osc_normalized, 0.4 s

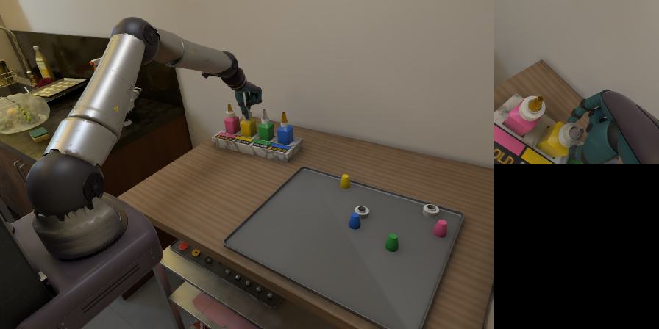R 772 204 125, -1 -2 -100, 99 15 -1, 14, tips 5 26 124, 25 65 126, 6 45 69, -10 42 62, -22 41 56. Base. Camera -98 -552 627, 63 57 -53, 62 -78 -11

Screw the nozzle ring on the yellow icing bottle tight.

[0.000, 0.000, 0.000, 0.000, 0.000, 0.000, 0.94, 0.022, -0.045, 0.006, -0.031, 0.045, 0.015, 0.000, 0.000, 0.000, 0.000, 0.000, 0.000, 0.000, 0.000, 0.000, 0.000, 0.000, 0.000]
